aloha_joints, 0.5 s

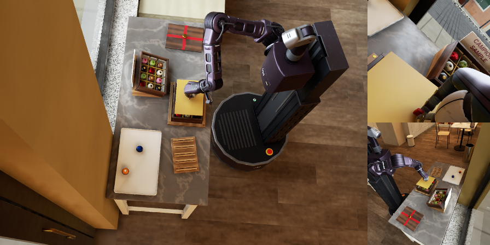R joints 118 9 -129 113 72 -70 126, 476 -13 923, -4 -4 -100, 93 -35 -2, 0, tips 13 33 105, 14 46 106, 5 37 58, -8 34 51, -18 34 46. Torso joints 627. Base. Camera 793 705 2683, -14 -31 -94, -98 20 8
[2.051, 0.155, -2.255, 1.967, 1.257, -1.215, 2.198, 0.00, 0.013, 0.033, 0.105, 0.014, 0.046, 0.106, 0.005, 0.037, 0.058, -0.008, 0.034, 0.051, -0.018, 0.034, 0.046, 0.627, 0.000, 0.000, 0.000]

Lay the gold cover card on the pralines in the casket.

[2.010, 0.145, -2.272, 1.961, 1.212, -1.212, 2.231, 0.00, 0.013, 0.040, 0.103, 0.014, 0.039, 0.104, 0.005, 0.037, 0.058, -0.008, 0.035, 0.051, -0.018, 0.034, 0.046, 0.627, 0.000, 0.000, 0.000]
